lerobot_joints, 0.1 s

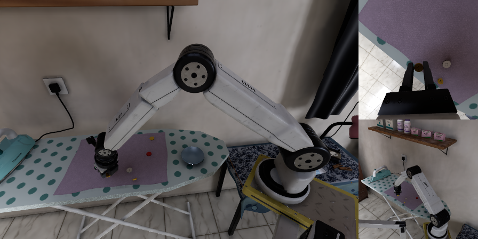R joints -30 50 89 -20 24 -137, 617 257 924, 34 3 -94, 6 -100 -1, 20. Camera 163 411 1461, 49 -64 -60, -80 -61 0
{"j1.pos": -29.5, "j2.pos": 50.1, "j3.pos": 88.7, "j4.pos": -20.1, "j5.pos": 24.1, "j6.pos": -136.9, "grip.pos": 29}

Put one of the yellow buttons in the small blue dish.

{"j1.pos": -27.0, "j2.pos": 44.8, "j3.pos": 99.7, "j4.pos": -27.0, "j5.pos": 20.6, "j6.pos": -125.0, "grip.pos": 27}
